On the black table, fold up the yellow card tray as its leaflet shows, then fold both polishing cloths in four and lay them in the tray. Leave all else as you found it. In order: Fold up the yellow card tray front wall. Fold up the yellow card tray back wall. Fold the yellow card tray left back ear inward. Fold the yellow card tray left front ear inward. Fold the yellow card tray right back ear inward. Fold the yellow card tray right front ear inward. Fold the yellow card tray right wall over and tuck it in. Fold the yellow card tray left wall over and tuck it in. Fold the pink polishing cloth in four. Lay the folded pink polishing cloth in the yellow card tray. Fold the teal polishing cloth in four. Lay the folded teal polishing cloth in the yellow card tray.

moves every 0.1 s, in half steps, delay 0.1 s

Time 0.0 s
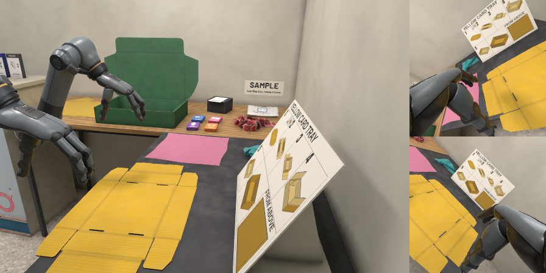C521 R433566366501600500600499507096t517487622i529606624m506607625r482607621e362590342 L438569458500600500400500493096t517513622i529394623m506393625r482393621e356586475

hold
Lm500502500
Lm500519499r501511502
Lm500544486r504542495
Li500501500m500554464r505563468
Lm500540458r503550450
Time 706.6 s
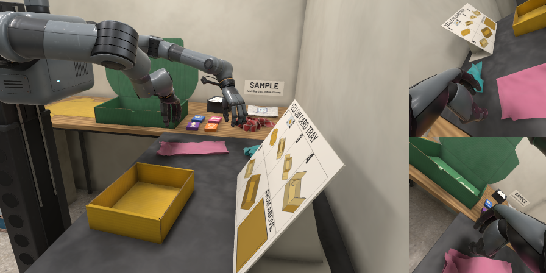C521 R464592526501600506519493598031t517523623i526570624m506571624r485571621e452513415 L529591520500600500451500587042t516483623i526424625m506424624r485424621e443521583

Re497494503 Le502480494
Re497494501 L501498498e501484496
Re497496501 Le501486496
R498498499
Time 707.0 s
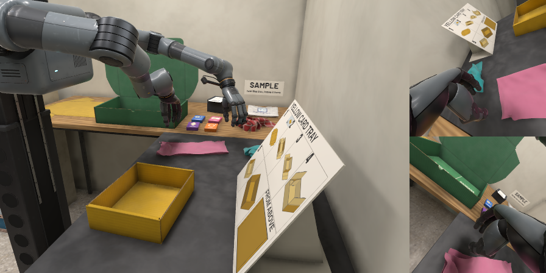C521 R464593526501600506519493598031t517523623i526570624m506571624r485571621e451512416 L529591520500600500451500587042t516483623i526424625m506424624r485424621e443518582

hold
hold
hold
hold
R499500485504504500500t500502500i500499500m500498500r500498500 L495502496500488500500t500497500i500503500m500503500r500503500
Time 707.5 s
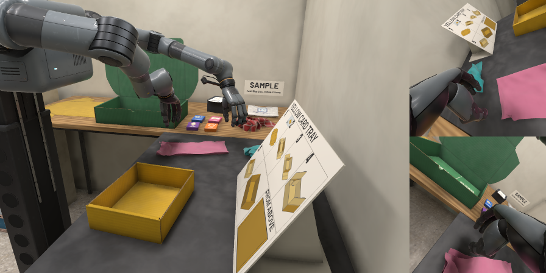C521 R464592526501600507519493598031t517523623i526570624m506571624r485571621e451512416 L529591520500600500451500587042t516483623i526424625m506424624r485424621e443518582

R497502469507506498500t500505500i500496500m500495500r500495500 L492504493500476500500t500495500i500505500m500505500r500505500
R496504460510508497500 L489506489502470501500t500498500i500502500m500502500
R494504459510510497500t500504500i500496500m500495500r500495500 L492506488502470501500t500496500i500502500
R494506459510510497500t500503500i500496500m500495500r500496500 L491510490500470500500t500499500i500502500m500501500
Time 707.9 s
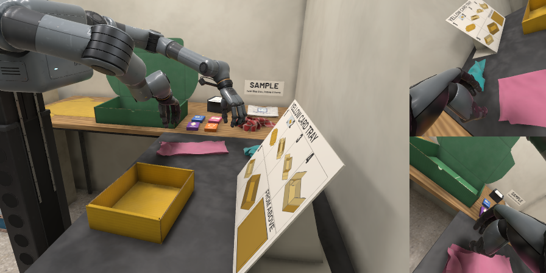C521 R463593520503599512523488596023t517527623i525567624m506566624r486566621e448520404 L527592519499600501437499578035t517479623i526428625m506428624r485428621e441517584

R497506463510508497500t500503500i500496500m500495500r500496500 L490512492500468500500t500498500m500501500
R496508464509508499500t500503500i500496500m500495500r500496500 L491512490500468500500t501494499i500504499m500503499
R497508463510510497500t500504500i500496500m500495500r500495500 L492512488500468500500t500499500i500501500m500501500
R495508462510510497500t500504500i500496500m500495500r500495500 L493514489500468500500i500499500
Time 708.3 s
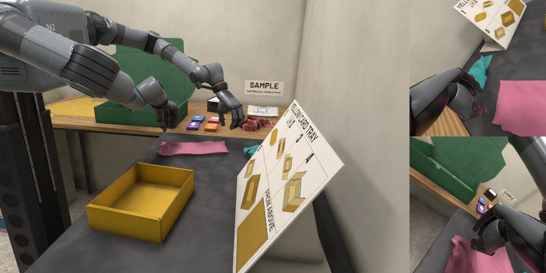C521 R463594512506598519530480593014t517531623i525562624m506560625r486561621e441529393 L525594517499600501421498561028t517475623i526431624m506429624r485429621e439520585

R495510462508510496500t500504500i500496500m500495500r500495500 L492514488500468500500
R498510465508508496500t500504500i500496500m500495500r500495500 L493512489500468500500
R497512467507506498500t500504500i500496500m500495500r500495500 L493514491500470500500
R497514467507506498500t500504500i500496500r500496500 L493516491500470500500t500501500
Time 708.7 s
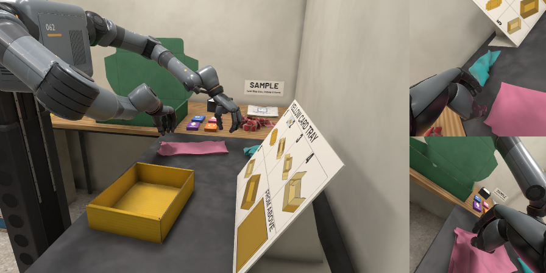C521 R462595505510596525535474590003t517536623i524557624m506554625r487555621e432537384 L524597514498600501409498541031t517476623i526429624m506429624r485429621e438526584

R497516469505508498500t500504500i500496500 L493516491500470500500
R497518469505508498500t500504500i500496500 L495516492500472500500
R498518471506506496500t500501500i500499500 L495518492499474502500e504522484
R497518473506506496500t501507498i500496499m500498499 L495520492499474502500e504520484
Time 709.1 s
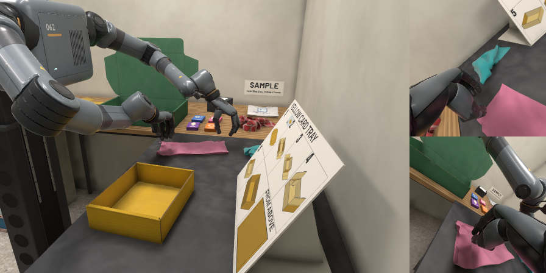C521 R462598499512595528539470587000t517539624i524553625m506551625r487552621e426541379 L523600513498600500403498523031t517477623i526429624m506429624r485429621e437531582

R499518474505506498500t501513495i499492497m500496498 L495518492500476500500
R498518476505506498500t502518493i499490496m500495498 L495518492502478501500
R498518478505504498500t501509497i500494498m500498499 L496516494502478501500
R499518480504504500500t501501500i500499499m500500499 L496516494500480500500
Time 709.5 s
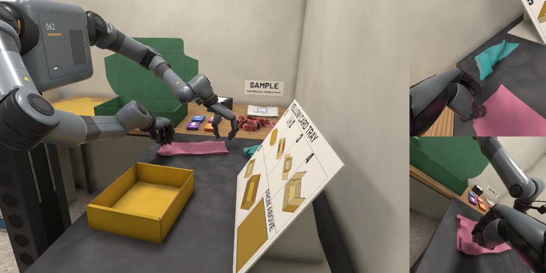C521 R462602493516594531543465583000t516543623i524552625m506550624r487552621e415547375 L521605511497600500400497503032t517477623i526429624m506429624r485429621e438537577

R500516483504504500500m500500499 L496514494500482500500
R499508491t500501499
Rm500499500
R500500500 L500500500500500500500
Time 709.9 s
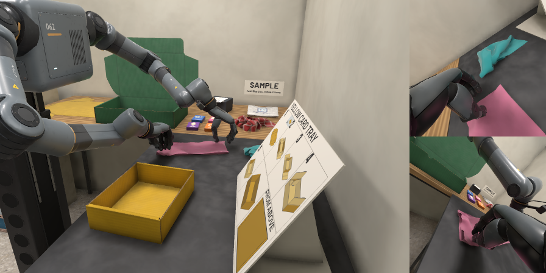C521 R462605490518593533544462582000t517541623i524553624m506551624r487552621e411549374 L521607510497600500400497493032t517477623i526429624m506429624r485429621e438540576

hold
Rt501502500 L500502500
R504500508 L502506501
R507502515 L502512501
R508504518 L502514501
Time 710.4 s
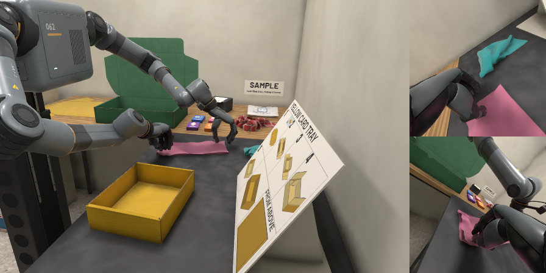C521 R462605491518593533544462582000t517541623i524553624m506550624r487552621e412550375 L521608510497600500400497493032t517477623i526429624m506429624r485429621e438540575

R507506515 L500514500
R503508514 L500514500501500498500
R503508510 L500512500
R502510505 L500512500
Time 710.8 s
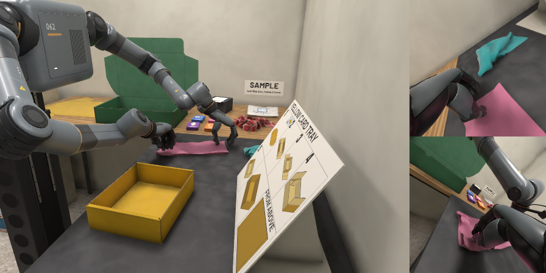C521 R464607494517593533544463582000t517541623i524553624m506550624r487552621e413552378 L521611510498600500400498493032t517477623i526429624m506429624r485429621e438542574

R502510505 L502510501
R501512503 L502508501
R502514501 L500504500
R500514500t501505498i500496499m500497499r500496500 L500504500
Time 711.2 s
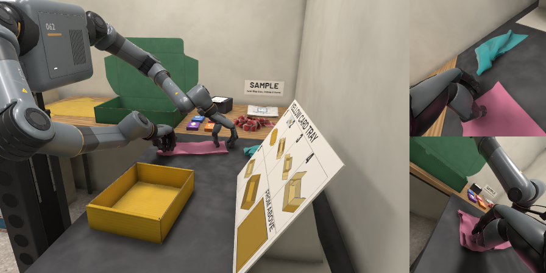C521 R464609495517593533544463582000t517541623i524553624m506550624r487552621e413553379 L522613510498600500400498493032t517477623i526429624m506429624r485429621e438542574

R500510500t501512496i499493498m500495499
R500506500t502517493i499490496m500494498
hold
Ri499490496
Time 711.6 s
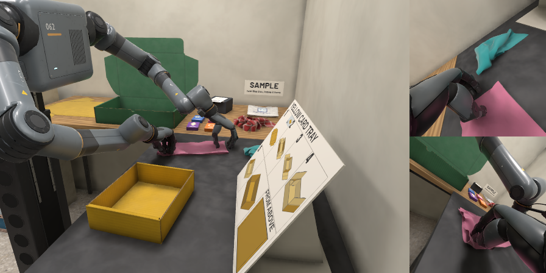C521 R464611495518593533544463582000t516544622i524552624m506549625r487548621e412554380 L522613510498600500400498493032t517477623i526429624m506429624r485429621e438542574

Rm500495497
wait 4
R499502502 L500502500
hold
R500504500 L498502499
hold
hold
hold
L498504499t500495500i500505500m500505500r501506500
L496504499t500491500i499510500
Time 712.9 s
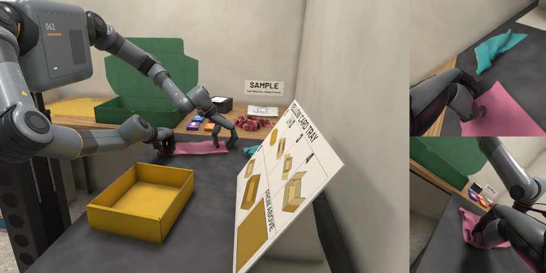C521 R464611495518593533544462582000t516544622i524552625m506549624r487548621e412554380 L521613510498600500400498493030t517476623i526430625m506430624r485430621e438543574

L496504500t500496500i500504500m500505500r501506500
L496504500t501496500i500505500m500505500r500505499
L496504500t501497500i500503500m500505500
L496504500t500497500r500502500
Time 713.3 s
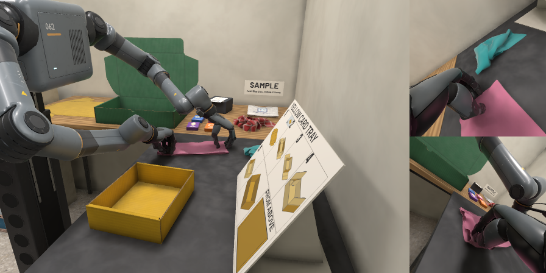C521 R464611495518593533544462582000t516544622i524552625m506549624r487548621e412555380 L520613510498600500400498493017t517471623i525437625m506437625r486437621e437543574

L495504502m500501500r500504500
L495504502t501491498i500506499m500503499r501506500
Lt502485495i499509497m500505498
Lt502487496r500504500
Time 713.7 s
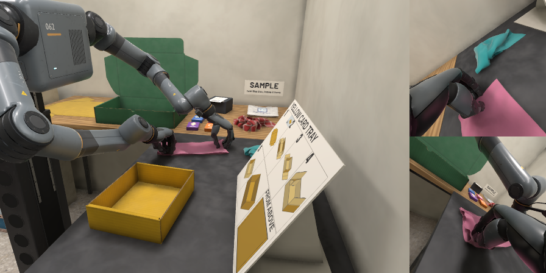C521 R464611495518593533544462582000t517544622i524552625m506549624r487548621e412554380 L519613510498600500400498493009t517465623i525441624m506439624r486442621e437543574

Lt501494498m500503499
Lt500501501i500500501m500501500
Lt499503501i500499501r500501500
L500500500t500499500i500502500m500502500r500501500
Lt501491497i500506498m500504499r500502500
L500500500
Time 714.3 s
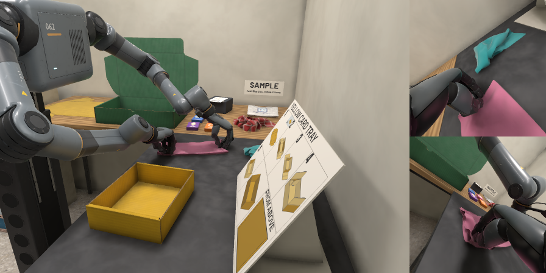C521 R464611495518593533544462582000t517544622i524552625m506549624r487548621e412554380 L519614510498600500400498493000t518459621i524446623m506443623r487446621e437543574

L498498499t501491497i500505498m500503499
Li500506498m500503499r500501500
Lr500501500
Lr500501500
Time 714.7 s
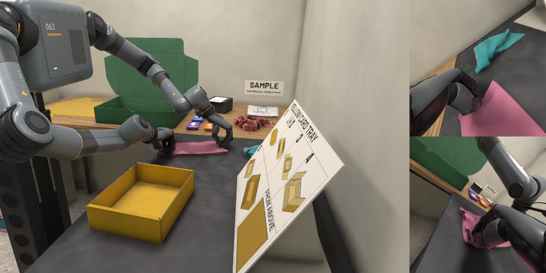C521 R464611495518593533544462582000t517544622i524552625m506549624r487548621e412554380 L519613510498600500400498493000t517455621i524447623m506446623r487448621e437543574

Lt501492498r500501500
Lt501492497r500501500
Li499507498m500503500r500501500
Lt502492497r500501500
Li499508497m500503499r500501500
L500496500t502491497i499509497m500503499r500502500
L500492500
L500490500m500503499
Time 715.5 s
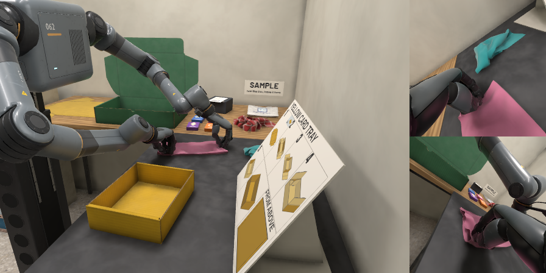C521 R464611495518593533544462582000t517544622i524552625m506549624r487548621e412554380 L519613510498600500400498493000t516455621i524447624m506448623r487450621e437543575

L499488502t502491496i499509496m500503499r500501500
L499486502t502490496i499510496
L498484499
L498484499
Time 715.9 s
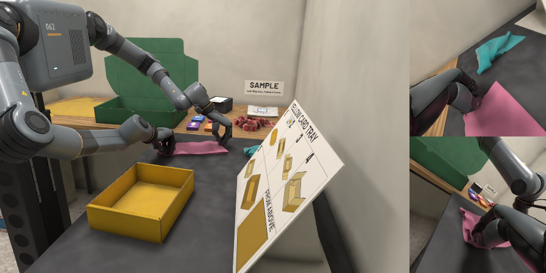C521 R464611495518593533544462582000t517544622i524552625m506549624r487548621e412554380 L519610510498600500400498493000t516455621i524447624m506448623r487451621e437541576

L500486500e504488506
L500488500
L500492500
L498496499
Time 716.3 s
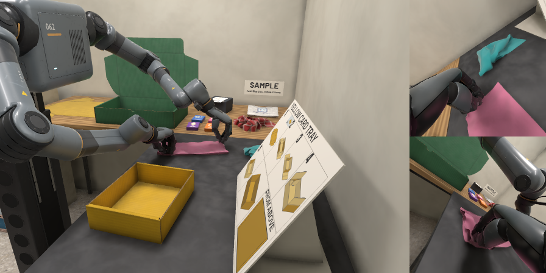C521 R464611495518593533544462582000t517544622i524552625m506549624r487548621e412555380 L519607510498600500400498493000t516455621i524447624m506448623r487451621e437540577

Lr500499500
L500498500r500497500
Lt502493497i499508497m500502499
Lt501501500i500503499m500499500
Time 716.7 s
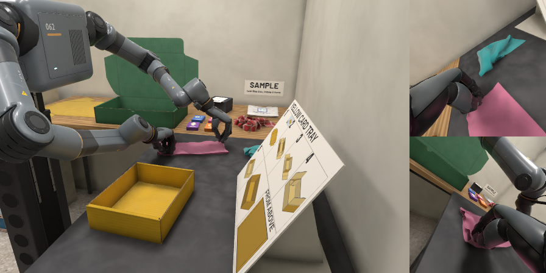C521 R464611495518593533544462582000t517544622i524552625m506549624r487548621e412554380 L518607510498600500400498493000t516455621i524447624m506448623r487449621e437539577

Lt500505501i500501500m500499501
Lt500507501i500498500m500496501r500497500
L497500501t500517503i501488502m500489502r499488501
L496500500t500527502i502478501m500479501r498478501
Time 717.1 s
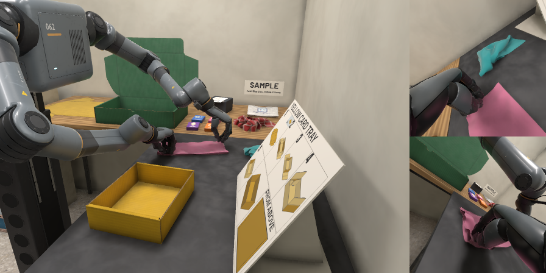C521 R464611495518593533544462582000t517544622i524552625m506549624r487548621e412554380 L518607510498600500400498493005t516464623i524443625m506443625r487444621e437539577

L495500502t500527501i502477500m500477500r498477500
L496500500i502484499
L496500500t501507499i501490499m500489499r499490499
L496502500r499493499
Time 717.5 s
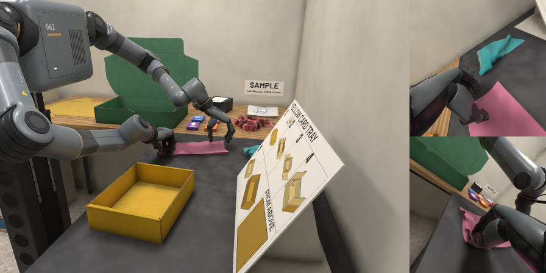C521 R464611495518593533544462582000t517544622i524552625m506549624r487548621e412554380 L517607510498600500400498493054t517490624i527419625m506420625r485421621e437539577

L495502502i500497500
L495500502499500502500r500498500
hold
L497500501
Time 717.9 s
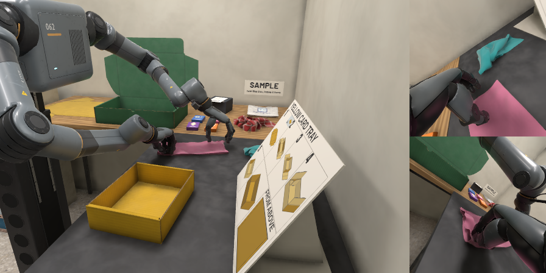C521 R464611495518593533544462582000t517544622i524552625m506549624r487548621e412554380 L516607510497600500400497493057t517490623i527416625m506417624r484416621e436539578

hold
hold
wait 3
L500506500
L502514501
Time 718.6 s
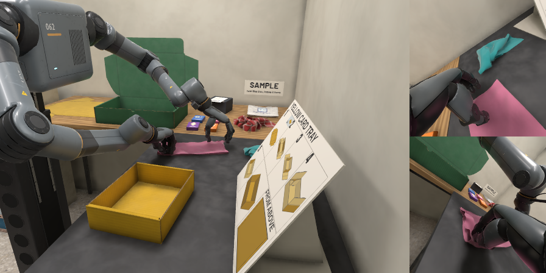C521 R464611495518593533544462582000t517544622i524552625m506549624r487548621e412554380 L516607510497600500400497493057t517490623i527416625m506417624r484416621e436539578

L502518501
L503516499
L503514499501500498500
L502514501
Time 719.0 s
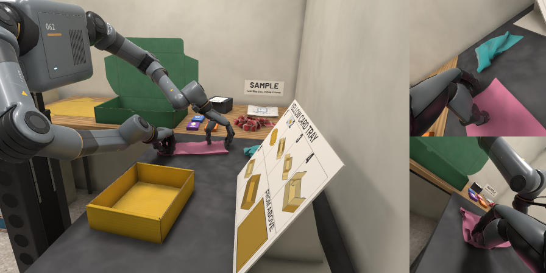C521 R464611495518593533544462582000t517544622i524552625m506549624r487548621e412554380 L516611510498600500400498493057t517490623i527416625m506417624r484416621e436541577

L502514501
L502512501
L502508501
L502506501
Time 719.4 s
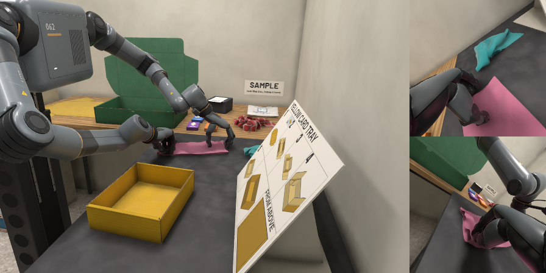C521 R464611495518593533544462582000t517544622i524552625m506549624r487548621e412554380 L517613510498600500400498493057t517490623i527416625m506417624r484416621e436542576

L502504501
hold
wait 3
L500502500t500493500i500505499m500505500r501506500
Lt500488500i499511499m500511500r501511500
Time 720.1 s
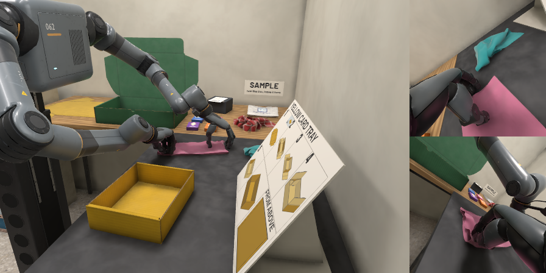C521 R464611495518593533544462582000t517544622i524552625m506549624r487548621e412555380 L517613510498600500400498493054t517488623i527418625m506418624r484418621e436542576

Lt500487500i499512500m500512500r501512500
Lt500499500i500500501m500499500r500505500
Lt500494499i500502500m500500499r500504500
Lt501488498i500506499m500503499r500503500
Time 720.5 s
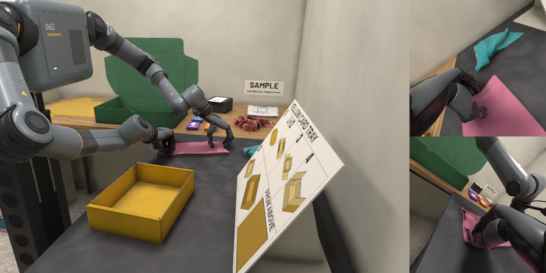C521 R464611495518593533544462582000t517544622i524552625m506549624r487548621e412555380 L517613510498600500400498493038t517480623i526426625m506424624r485428621e436542576

Lt501484497i499509498m500506499
Lm500505500r500502500
Lt500491498i500505499m500504500r500503500
L498500499i500504500m500504500r500504500
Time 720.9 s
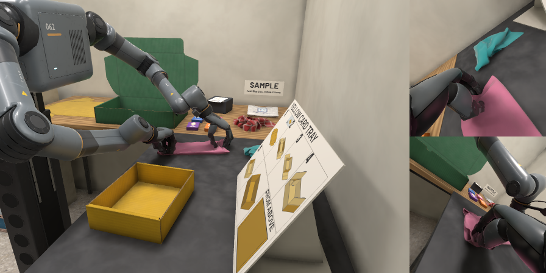C521 R464611495518593533544462582000t517544622i524552625m506549624r487548621e412555380 L517614510498600500400498493016t518465621i525435623m506431624r486432621e436542576

Lt500497500r500504500
L498500499t500500501m500502500r500504500
L497500501t500503501i500500501r500503500
Lt500504502i500499501r500503500
